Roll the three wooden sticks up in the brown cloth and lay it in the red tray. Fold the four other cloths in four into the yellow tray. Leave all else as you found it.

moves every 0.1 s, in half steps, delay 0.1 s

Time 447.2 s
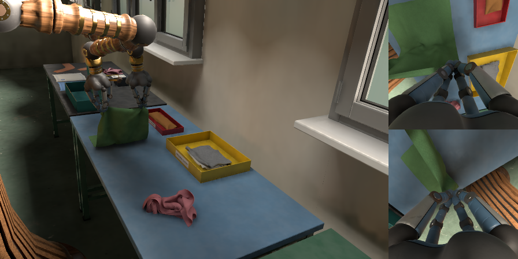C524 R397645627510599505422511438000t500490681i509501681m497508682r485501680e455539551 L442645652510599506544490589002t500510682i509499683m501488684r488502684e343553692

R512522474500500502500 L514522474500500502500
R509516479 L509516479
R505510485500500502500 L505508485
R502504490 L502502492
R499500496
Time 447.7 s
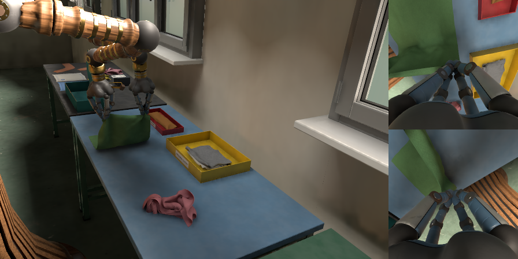C524 R400651621508600504422509438000t500490681i509501681m497508682r485501680e458543545 L445651646508600505544492589002t500510682i509499683m501488684r488502684e349557688

L498498498
hold
hold
hold
hold
R495504503 L495504503500500502500
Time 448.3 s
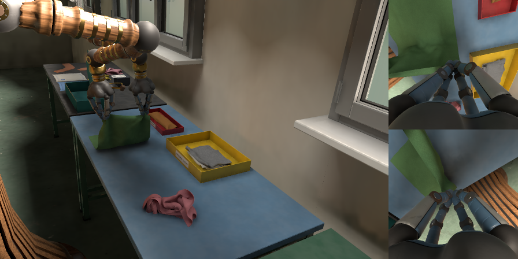C524 R400651621508600504422509438000t500490681i509501681m497508682r485501680e459543545 L445651645508600505545492589002t500510682i509499683m501488684r488502684e349557688

R491512512502500502500 L491510512502500502500e504496499
R486518519503500505500 L487518522503500503500
R484520525505500505500 L484522525505500505500
R482524525505500503500 L482524525505498505500
R482524525507500504500e485520513 L484522525505500505500
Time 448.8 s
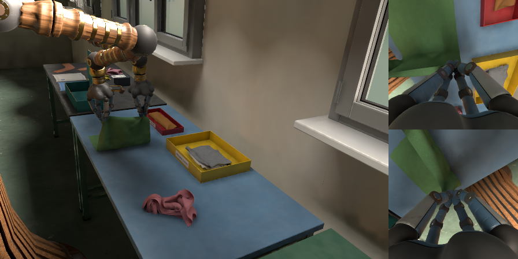C524 R397655627504600506422507438000t500490681i509501681m497508682r485501680e456547547 L442656651504600507545492589002t500510682i509499683m501488684r488502684e348557689

R482524525507500506500e488518510 L482522527505500505500
R482522525505498505500 L482522527505500503500
R482522525505500505500 L482524525507500504500
R482524525507500506500 L482524525507500506500
R482524525507500506500 L482524525507500506500
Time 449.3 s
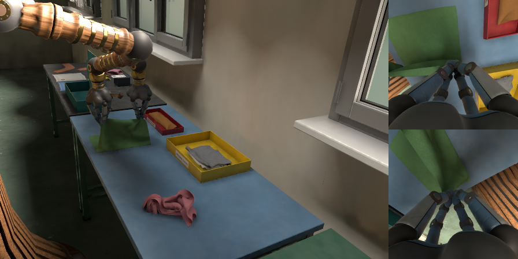C524 R392663635500599511421506439000t500490681i509501681m497508682r485501680e452553550 L437663659500599512545489589002t500510682i509499683m501488684r488502684e346558689

R482524525507500506500 L484524525507498506500
R482524525507500504500 L484524525507498506500
R482524525509500506500 L482524525505500505500
R482524525509500506500 L482522525505500505500
R482524525507498506500 L482522525507500506500e509502496
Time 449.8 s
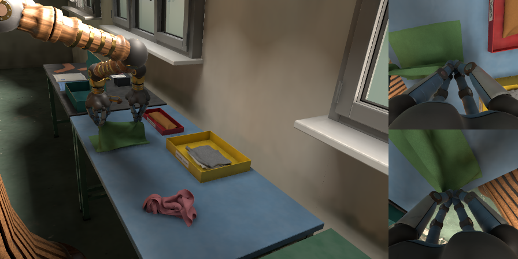C524 R387670643494598517421506439000t500490681i509501681m497508682r485501680e447560552 L433670668494598517545487588002t500510682i509499683m501488684r488502684e346560688

R482524525507498506500 L483524523507500504500
R485524523507500506500e482518508 L484524525507500504500
R482524525507500504500 L482524525507500506500
R482522527509500504500 L482524525507500506500
R482522525509500506500 L482522525507500504500
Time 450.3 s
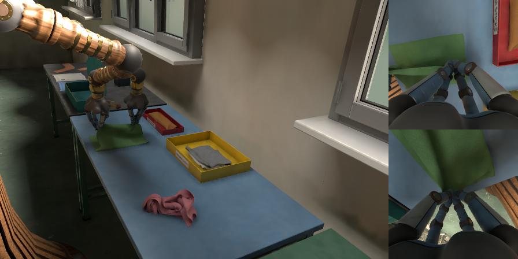C524 R382678651490597522422506438000t500490681i509501681m497508682r485501680e441566555 L428677675489597523546484588002t500510682i509499683m501488684r488502684e347561688

R482524525507500506500 L484522525507500504500
R482524525507500504500 L484522525507500506500
R482524525507500504500 L484524525507498506500
R486524526507500504500 L486524526505498503500
R489526524507500504500 L488526526505500503500
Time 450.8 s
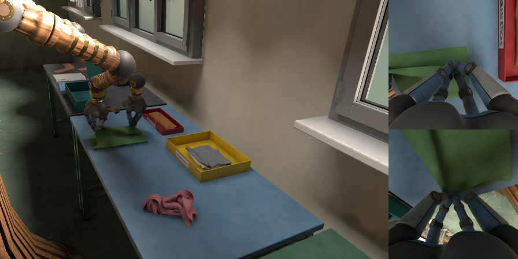C524 R378685660485595528421505438000t500490681i509501681m497508682r485501680e435572557 L423685684484595528546481587002t500510682i509499683m501488684r488502684e347564686

R490526527 L490526527
R491528525 L493526523
R494528517497500497500 L496526520497500497500
R498524510493500496500e457502530 L498524510493500494500e495512497
R499518504493500494500 L500518502493500494500
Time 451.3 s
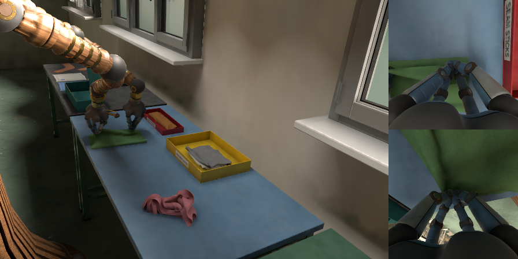C524 R376693667484595527422505438000t500490681i509501681m497508682r485501680e425577562 L421693691484595528546482587002t500510682i509499683m501488684r488502684e347568685

R500512500495500495500 L502512500495500495500
R500506498 L502506498
L500500498498500498500
hold
hold
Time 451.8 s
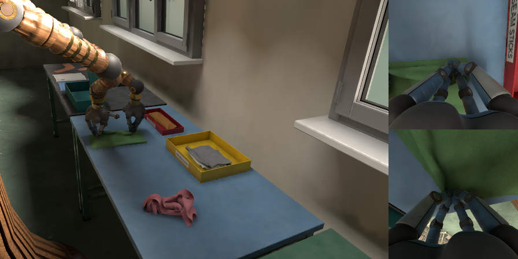C524 R376696667487596524422505438000t500490681i509501681m497508682r485501680e420577565 L422696691487596524545484588002t500510682i509499683m501488684r488502684e345569684

R497496497498502500500t500508495i490499494m503489494r509499495 L498496498498500500500t500492495i486501493m499518492r517498492
R496496499497500497500t500486500i518499502m503514501r487499499 L500494500t500514500i511501501m499492500r492498500
R496494499497500497500t500461500i541499501m503544502r467499501 L500494502497500497500t500540499i541500499m499462498r462498498
R496492499497500497500t500455498i549500501m502550497r462500501 L500494500t500543500i547500496m499455496r456497497
R498492498497500497500t500466499i532500497r469500500 L498492498497500497500t500528498i542500495m499461495r461499496
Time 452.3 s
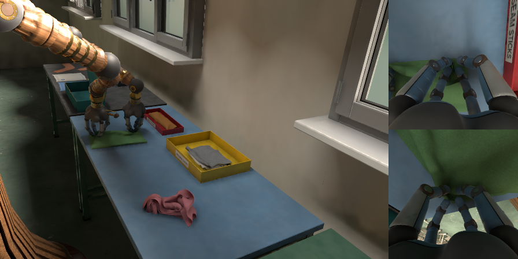C524 R376695667488597522421504438048t500464682i531500681m500531684r466500680e418577567 L422695692488597522545486588044t500536682i527500683m500472684r472501684e344569685

R497492497t500485498i528500496r481500499 L500492498t500516497m500477495r475499495
R497492497496500499500t500495499i520500496r490500499 L500492500496500499500t500508498m500490498
R497492497496502499500i510500499 L500490498496500499500r495500498
R497490497497502497500i499500501 L500490500497500497500r499500500
R497490497497502497500i494500502 L498490500
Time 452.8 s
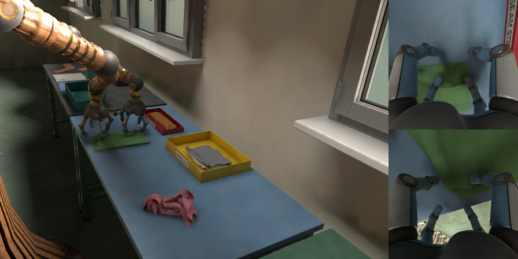C524 R375694667490598518421503439099t500440679i566500677m500559679r441500679e417575569 L422693691490598519545488588099t500560679i559500679m500441679r440500678e342568686

R497488497 L498488500498500498500
R497488495498502500500 L500486500497500497500
R497486495496504499500 L500486500496500499500
R495484495496504499500 L502484498496500499500
R491474492496508499500 L506476499497500497500
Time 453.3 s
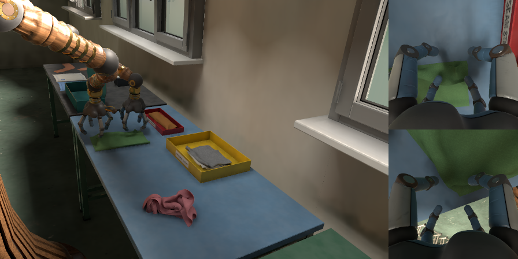C524 R374691667491598516419502441099t500440679i560500679m500559679r440500679e416574570 L423691692491598516545490589099t500560679i559500679m500441679r440500679e339567688

R489464485494514499500 L508464500497500497500
R492454478492522498500e512472509 L511452498495500497500
R496450469490528498500 L510448500491500496500
R506460460490526500500 L503460505491498496500
R516476452492524500500 L492476510495498497500
